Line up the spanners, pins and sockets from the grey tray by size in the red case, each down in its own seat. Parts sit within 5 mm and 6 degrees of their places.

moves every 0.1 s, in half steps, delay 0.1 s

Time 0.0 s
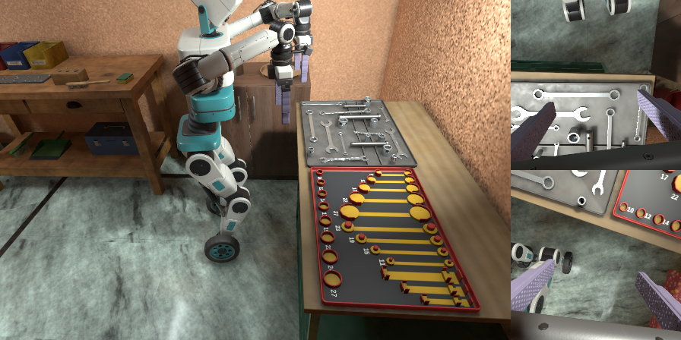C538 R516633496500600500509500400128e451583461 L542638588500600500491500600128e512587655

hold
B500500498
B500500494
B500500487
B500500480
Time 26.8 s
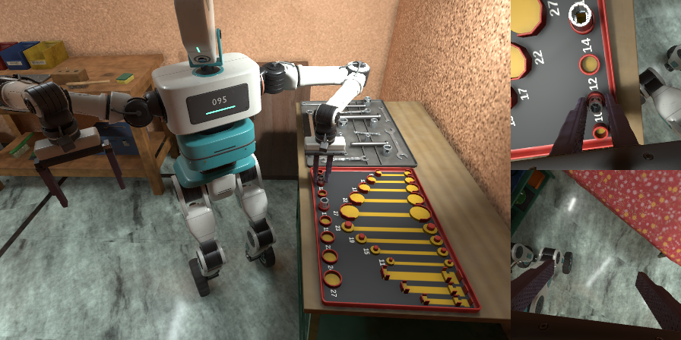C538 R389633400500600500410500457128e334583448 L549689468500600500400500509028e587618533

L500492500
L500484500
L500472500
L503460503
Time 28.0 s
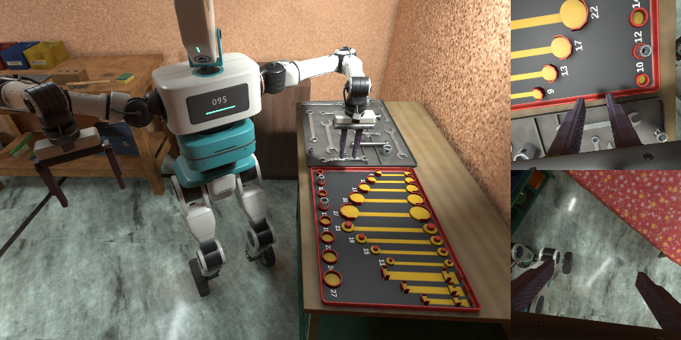C538 R389633400500600500410500457128e334583448 L578673484500600500400500508044e581612557

L608500561e477500543
L607500559501498497500e485506531
L607502559
L607508558
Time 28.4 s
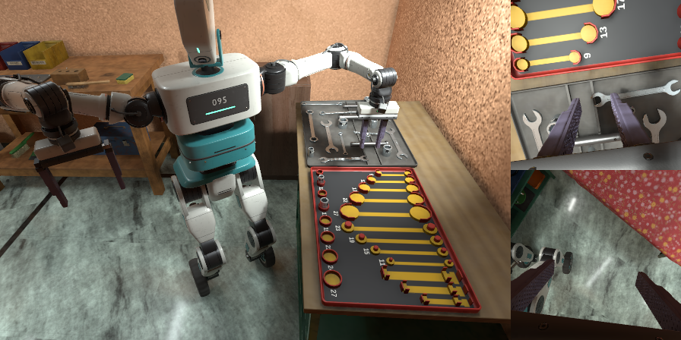C538 R389633400500600500410500457128e334583448 L601673498499600500400499507047e575612568

L596520554
L581528545
L553534527
L525532511
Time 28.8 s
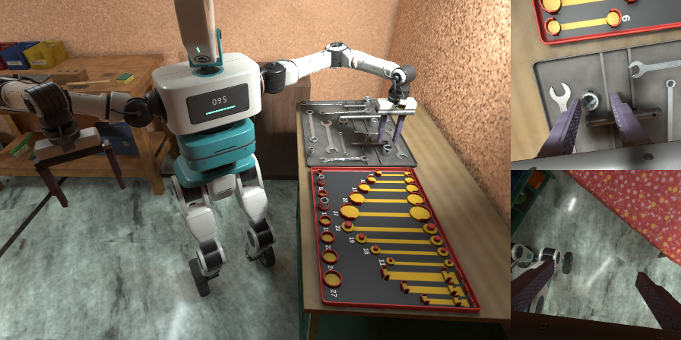C538 R389633400500600500410500457128e334583448 L620678509499600500400499507047e574611569

L508520503
hold
L500500500500498500500
hold
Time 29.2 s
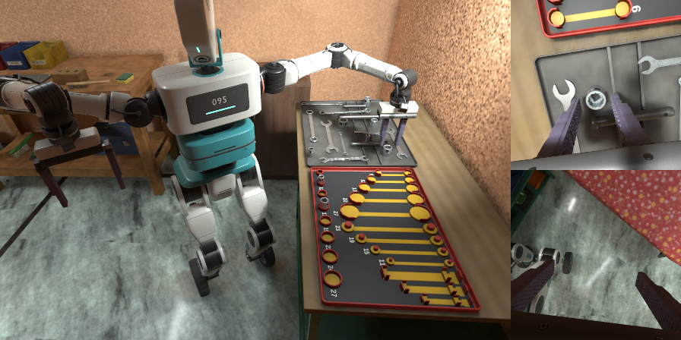C538 R389633400500600500410500457128e334583448 L622681510500600500400500507047e575611568

L499500498500500500500
hold
hold
L500508500
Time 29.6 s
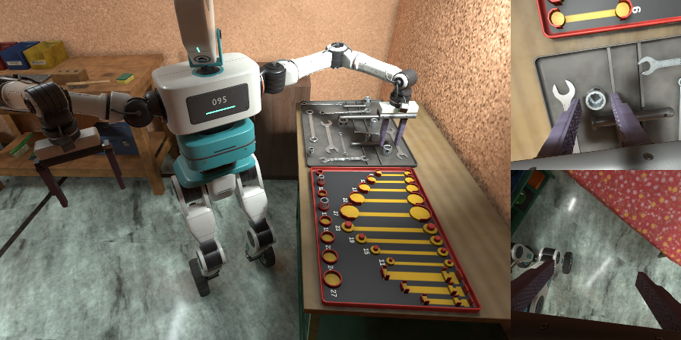C538 R389633400500600500410500457128e334583448 L622681510500600500400500506047e575611568

L501516502
L501524502
L500526500
L500524500
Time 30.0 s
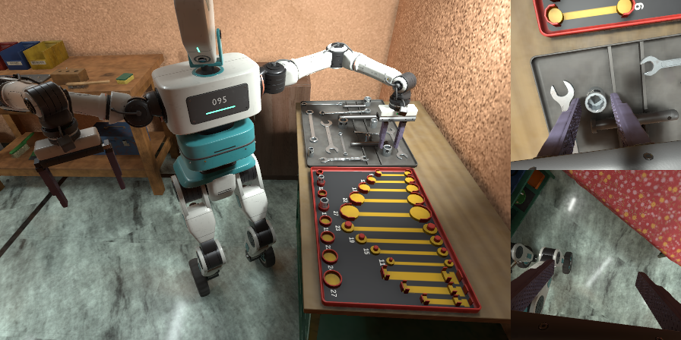C538 R389633400500600500410500457128e334583448 L622685510500600500400500506047e575611568

L500520500
L500514500
L500508500500500500460
L500504500500500500460
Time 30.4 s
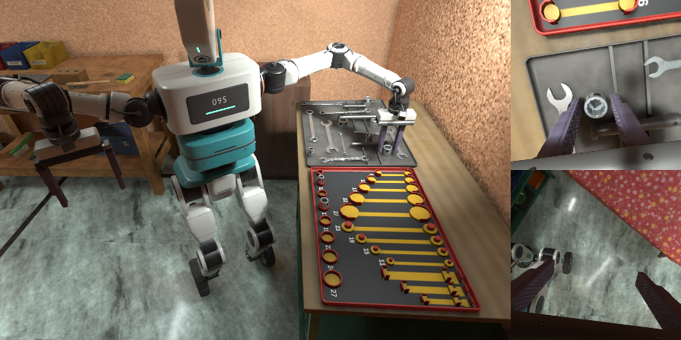C538 R389633400500600500410500457128e334583448 L622689510500600500400500506047e575611568

L500500500500500500460
L500500500
L500500500500500500460
L500500500500500500490
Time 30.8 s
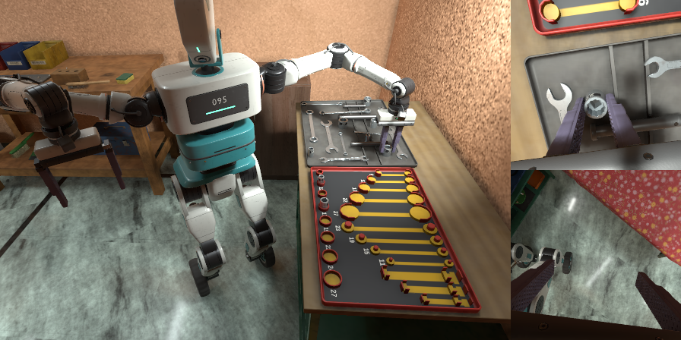C538 R389633400500600500410500457128e334583448 L622689510500600500400500506034e575611568

L500498500500500500490
L500490500500500500490
L500476500
L499452498
L496436495e498504505
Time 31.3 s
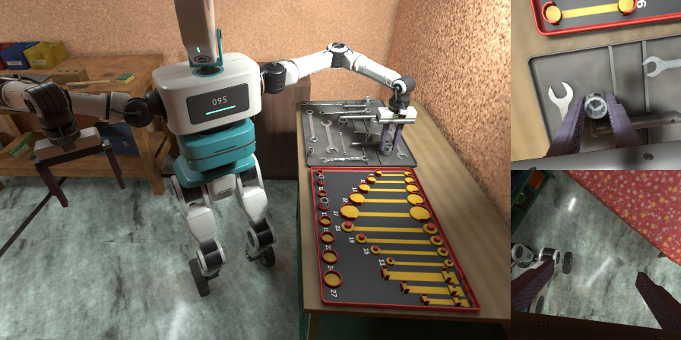C538 R389633400500600500410500457128e334583448 L622686510500600500400500506034e575611568

L484442479e503508497
L468456457
L450472432
L436484415
